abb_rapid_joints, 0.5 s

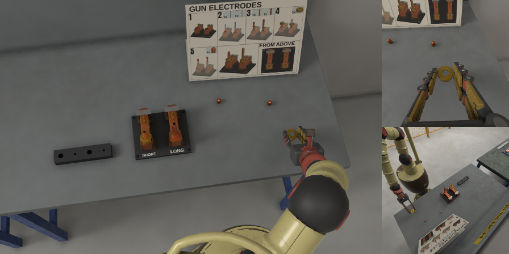R joints 63 -18 69 104 114 31 30, 371 -377 76, 67 -27 -70, -36 -93 1, 38. Torso joints 280. Camera 38 174 1428, 35 -17 -92, -44 -90 0
MoveAbsJ [62.8,-17.8,69.3,104.4,114.2,31.0,30.4], vmax, fine, tool0;
g_MoveTo 38.0;
Set_torso [279.9];

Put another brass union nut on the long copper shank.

MoveAbsJ [48.3,-23.4,60.8,112.9,112.4,26.8,39.1], vmax, fine, tool0;
g_MoveTo 28.1;
